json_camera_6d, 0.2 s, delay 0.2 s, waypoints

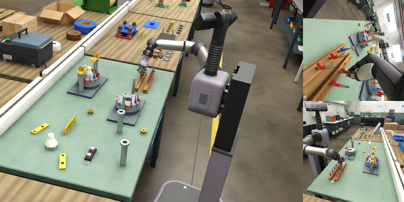R -65 -171 2086, -36 77 52, -20 48 -85, 0, tips 13 33 105, 14 45 106, 6 37 62, -9 34 55. Base. Camera 1000, 11 -85 -51
{"arm": {"position": [-0.065, -0.171, 2.086], "rotation": [0.911, 0.412, 0.016, -0.202, 0.481, -0.853], "gripper": 0.000, "thumb": [0.013, 0.033, 0.105], "index": [0.014, 0.045, 0.106], "middle": [0.006, 0.037, 0.062], "ring": [-0.009, 0.034, 0.055]}, "base": [0.000, 0.000, 0.000]}

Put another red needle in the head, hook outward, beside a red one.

{"arm": {"position": [-0.072, -0.187, 2.053], "rotation": [0.860, 0.495, -0.128, -0.369, 0.427, -0.826], "gripper": 0.000, "thumb": [0.013, 0.036, 0.105], "index": [0.014, 0.044, 0.106], "middle": [0.006, 0.037, 0.061], "ring": [-0.009, 0.034, 0.055]}, "base": [0.000, 0.000, 0.000]}
